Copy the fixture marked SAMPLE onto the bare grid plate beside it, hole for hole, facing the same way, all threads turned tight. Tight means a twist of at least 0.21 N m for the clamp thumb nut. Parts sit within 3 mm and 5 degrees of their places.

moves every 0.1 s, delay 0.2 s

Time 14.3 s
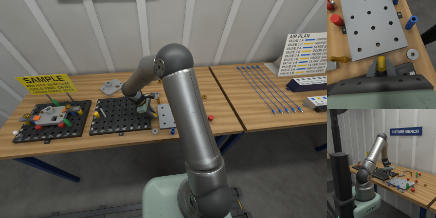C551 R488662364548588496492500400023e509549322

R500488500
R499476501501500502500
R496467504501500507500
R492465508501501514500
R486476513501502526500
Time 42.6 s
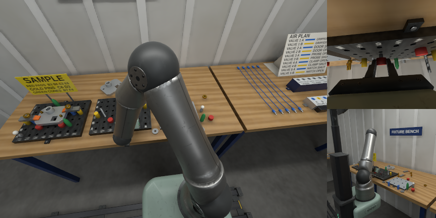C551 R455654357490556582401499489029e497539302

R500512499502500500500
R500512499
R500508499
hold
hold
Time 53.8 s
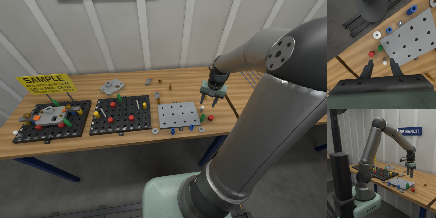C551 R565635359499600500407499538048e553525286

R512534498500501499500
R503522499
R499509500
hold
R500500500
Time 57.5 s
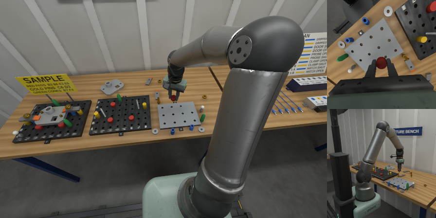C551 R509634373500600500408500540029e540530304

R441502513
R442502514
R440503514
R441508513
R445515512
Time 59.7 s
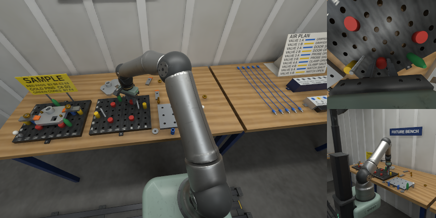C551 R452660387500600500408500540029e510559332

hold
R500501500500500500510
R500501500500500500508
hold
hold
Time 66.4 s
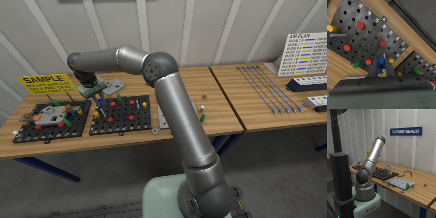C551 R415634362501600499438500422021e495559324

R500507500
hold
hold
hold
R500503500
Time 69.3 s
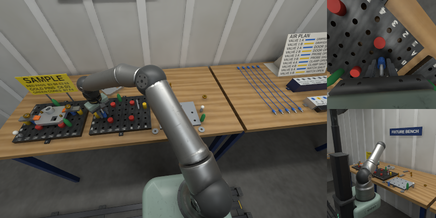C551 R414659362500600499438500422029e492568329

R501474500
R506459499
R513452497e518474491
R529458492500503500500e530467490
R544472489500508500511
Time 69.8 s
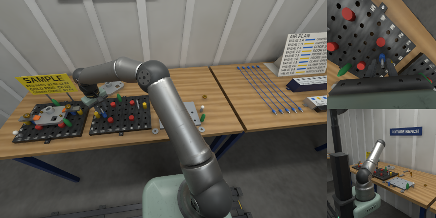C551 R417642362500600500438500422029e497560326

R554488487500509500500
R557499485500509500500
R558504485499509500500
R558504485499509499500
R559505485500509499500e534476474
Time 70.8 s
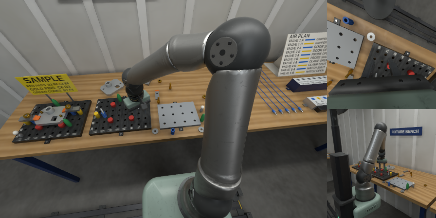C551 R478638346499600500416499446040e535527298

R558505485500509500500
R557508485500508500500
R548520488500507499500
R537532491499506499500
R521533495499503500500
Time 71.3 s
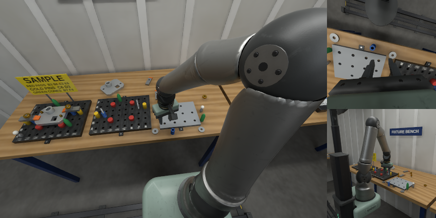C551 R511646338500600501408500461040e539521281

R508525498
R501514499
R500505500
hold
hold
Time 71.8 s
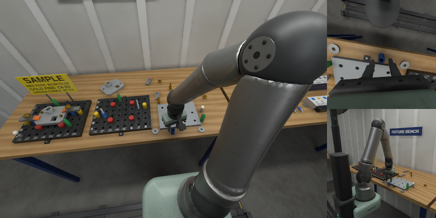C551 R515655336500600500407500463040e543524290

R500508499
R500516498
R500518499
R500515500e502507517
R500509500e502505510
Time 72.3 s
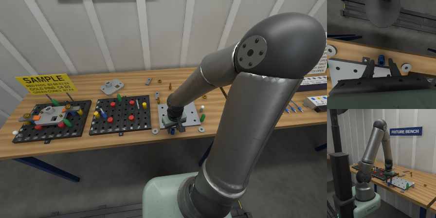C551 R515662336500600500407500463040e543526295

R500504500500501500460e501502504
hold
hold
hold
R500498500
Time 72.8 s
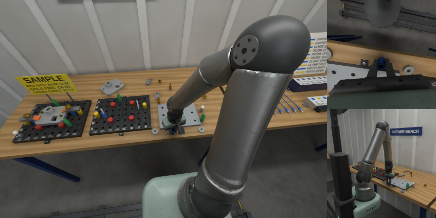C551 R515663336500600500407500464021e543528298

R499489501
R497478502500499500500
R490466508500497500500
R480460516500495500500
R469465525500491500500
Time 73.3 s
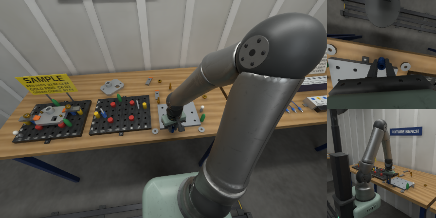C551 R513654338500600500408500462021e543524290

R462474531500488500500
R458480534500487500500
R457482534500488500500
R457483535500488500500
R457483535500487500500
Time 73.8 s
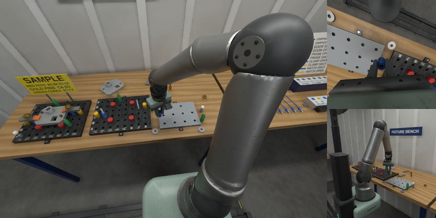C551 R492639354500600500418500443021e540528298

R457483534500488500500e489521535
R457485534501488501500e486523535
R460495533501488501500
R465505528500489500500
R478513517
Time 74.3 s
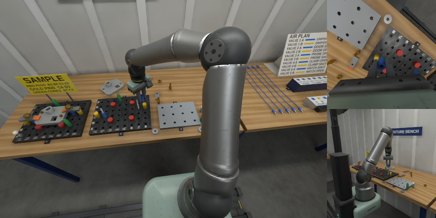C551 R469631373500600500434500425021e532540318

R492517506501498500500
R500512501
R500506500
hold
R500501500
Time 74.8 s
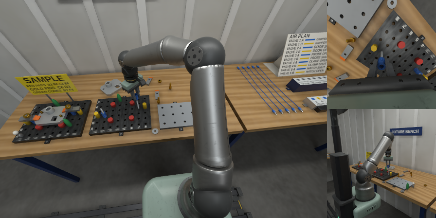C551 R463638378500600500438500422021e528546324

hold
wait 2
R500503499
R500506499
R500507499
R500507499
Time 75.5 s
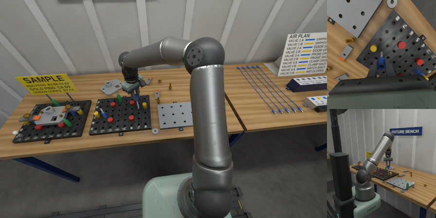C551 R463639378500600500438500422021e528546325

hold
hold
R501500500
hold
hold
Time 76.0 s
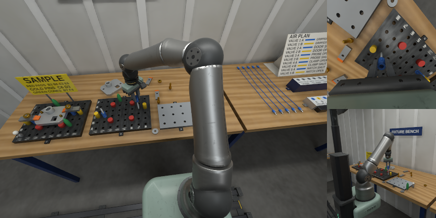C551 R463641377500600500438500422021e528547325

hold
R500511500
R500522500
R500530500
R500532500
R500527500e499512511
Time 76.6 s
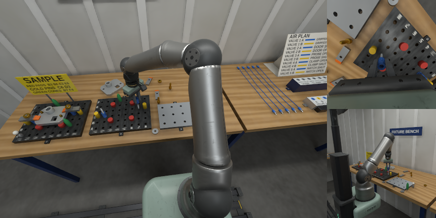C551 R463648378500600500438500422021e526550328

R499518500
R500509500
R500504500500500500510
R500500500500500500508
hold
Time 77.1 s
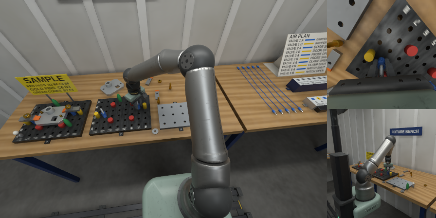C551 R463659378500600500438500422022e526554332

hold
hold
hold
R500487500
R501472500
R507457500
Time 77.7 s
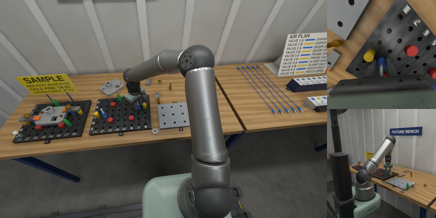C551 R463656377500600500438500422029e526553331

R517449500500499500500
R535457498500495500500
R551473498499491500511e536480478
R560488498499490500500e539485480
R563498498500490500500
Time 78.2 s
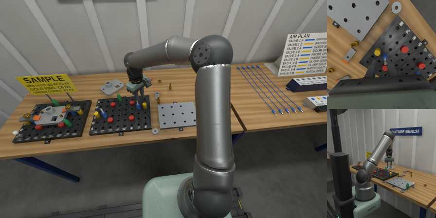C551 R474636377500600501442501418029e538541319

R564501497500490500500
R564501498499490500500
R563501498499491500500
R563501497500491500500e530496480
R564501497500490500500
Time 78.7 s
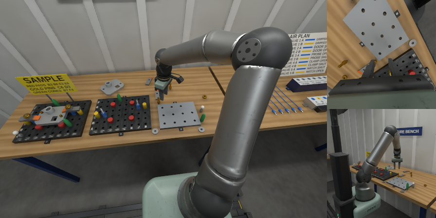C551 R510634376500600500459500409040e556535307

R564501498500490499500
R563502498500491499500
R562504498500491500500
R556516498500491500500
R545529498500493499500e528515503
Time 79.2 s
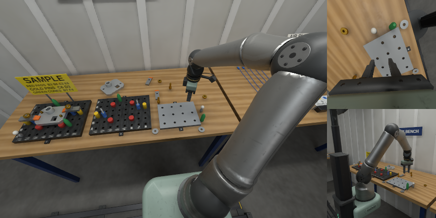C551 R545635374500600500476500403040e571534297

R526532499500496499500e521515508
R510527500
R501515500
R500506500
R500501500500500500500
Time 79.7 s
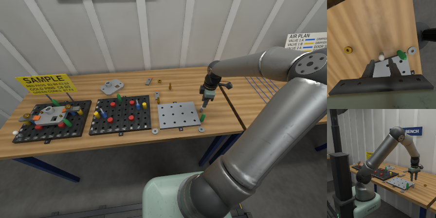C551 R561649374500600500486500401040e580541300

hold
R500499500
hold
R500501500
R500507500
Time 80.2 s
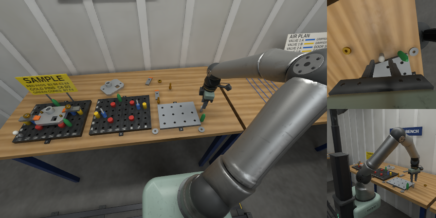C551 R561649374500600500485500401040e580541300

R500515500
R500521501
R500525500
R500521500
R500516500
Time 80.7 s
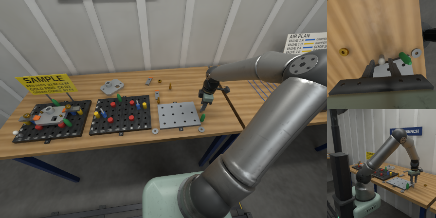C551 R561656374500600500485500401040e581544305

R500508500
R500503499500500500460
hold
R500500500
hold
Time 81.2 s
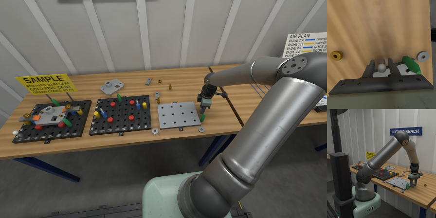C551 R562662374500600500485500401021e582546307

R499498500
R498488500
R494476499
R481467496
R465465493
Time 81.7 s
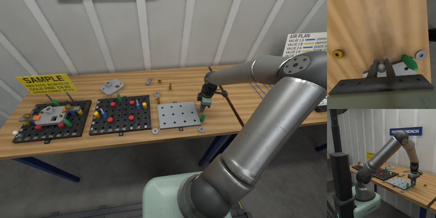C551 R560657374500600500485500401021e580543304

R451476490e476484494
R443490487e476490502
R440497487e475493506
R439497487e474495508
R439497487e474496509
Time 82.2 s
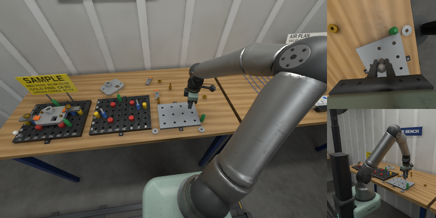C551 R533646368500600500485500401021e567535302

R440497487e474498511
R440497487e473500512
R440498488e472502513
R440498488e472504514
R440497487e471505515
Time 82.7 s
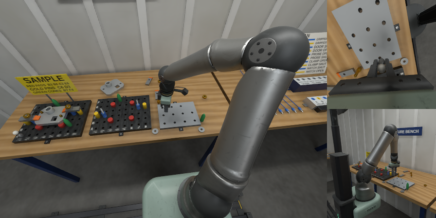C551 R499645361500600500485500401021e552534308

R440497487e469506515
R440498487e467509515
R440498487e466511514
R440497487e464512513
R440497487e462513512
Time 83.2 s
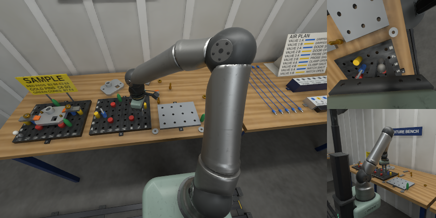C551 R462643353500600500485500401021e534539316

R440497487e461515511
R440497487e459517509
R440498487e457519507
R440498488e456521505
R441501488e455524502
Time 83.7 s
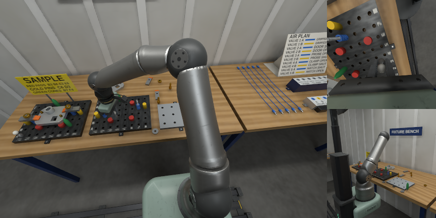C551 R432642346500600500485500401021e511548322

R448514489
R458527491
R476529495
R492524498
R499514500
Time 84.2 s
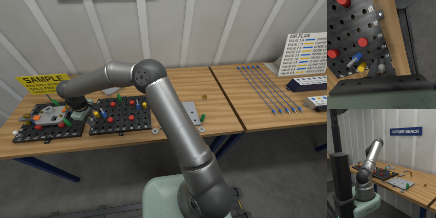C551 R407653341500600500485500401021e490562323

R500506501
R500502500
hold
R501500500
hold
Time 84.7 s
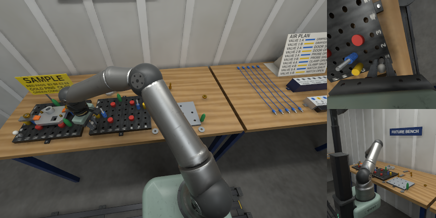C551 R407655341500600500485500401021e489563324

hold
hold
R500504500
R500509501
R500513501
R500512500
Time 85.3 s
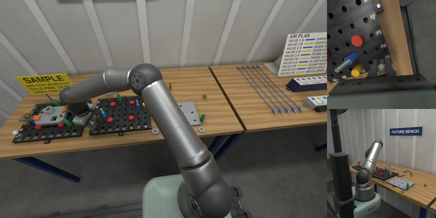C551 R407657341500600500485500401021e489564324

R500508500
hold
hold
R500501500500500500510
R500501500500500500509
hold
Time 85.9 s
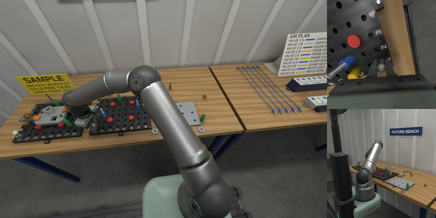C551 R407661341500600500486500401022e488565325

hold
R500493500
R500480500
R504464502e510486497
R510450506
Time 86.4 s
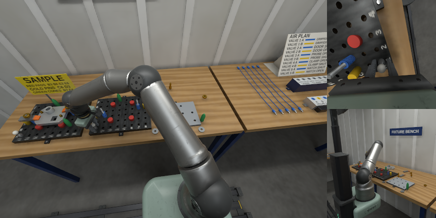C551 R407659341500600500486500401030e489564324

R523451513500507500500
R538464521500519499500
R550480529499525499508
R554491532499525500500
R555497532500525500500e537484499
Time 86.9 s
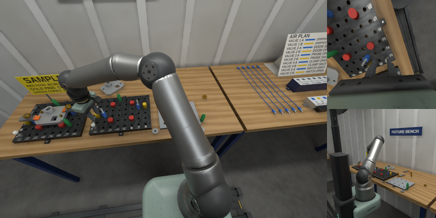C551 R420636349500600500467500406030e504550321

R556499532500524500500
R556499532500524500500
R556498532500524499500
R556498532499524499500
R556498532499524500500
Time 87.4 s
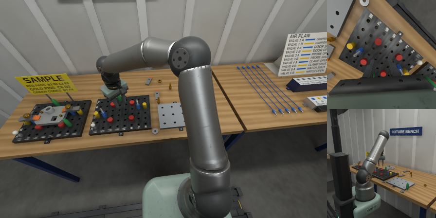C551 R454635368500600500424500435038e522542319

R556498532500524500500e524496500
R555499532500524500500e522499502
R553508531500523500500e518503505
R546521527500520499500e514509510
R533529519500515499500
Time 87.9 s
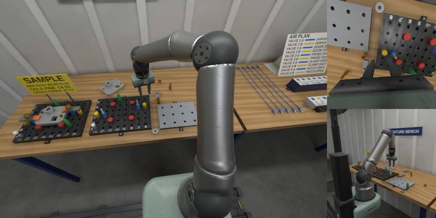C551 R482634384499600499404499471038e534541319

R516530509
R504522502
R500510501
R500503500
hold
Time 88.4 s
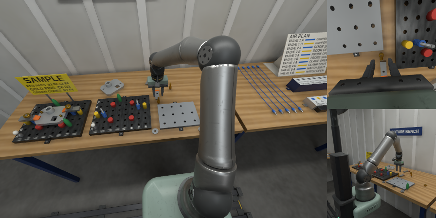C551 R494648391500600499401500488038e537546324

hold
hold
R500507500501500500500
R500517500
R500524500
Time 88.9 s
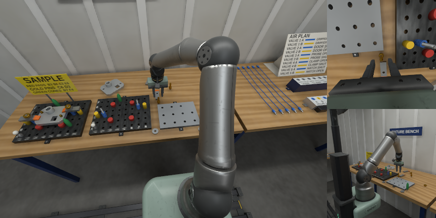C551 R494649391500600500401500488038e536546325

R500526501
R500523500
R501517500
R500509500
R500503500500500500463
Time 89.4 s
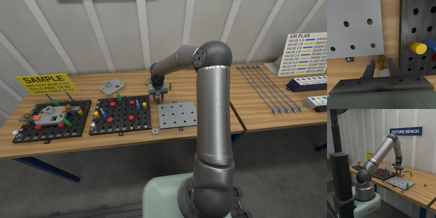C551 R494661391500600500401500488038e535551329

hold
hold
hold
R499498500
R498488499
R496476497
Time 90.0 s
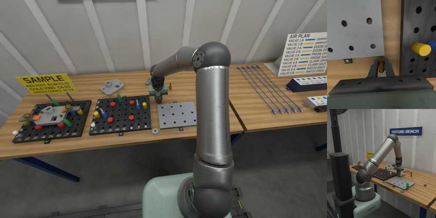C551 R494662391500600500401500488019e535551330

R487463492e500484484
R476457486
R465462478
R456471473
R452477471
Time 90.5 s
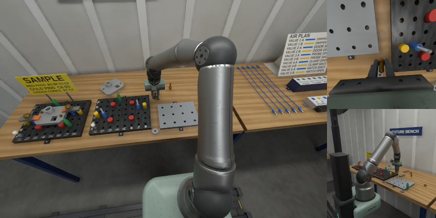C551 R486645387500600500401500489019e532542321

R452481470
R452492471
R455507473
R471529482e484511510
R487545492
